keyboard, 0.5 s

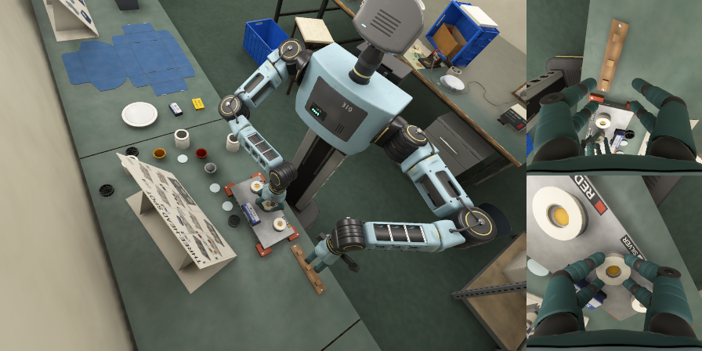R 196 886 419, 0 100 -1, 99 0 -15, 22, tips 21 -19 129, 19 20 130, -19 19 129, -19 -21 130. L 335 792 205, 0 100 0, -70 -1 -72, 46, tips 19 31 131, 19 -31 131, -19 -32 131, -19 31 131. Base. Camera 944, 17 84 52, 98 -19 0

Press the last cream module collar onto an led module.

R> r10 x15 L> s1
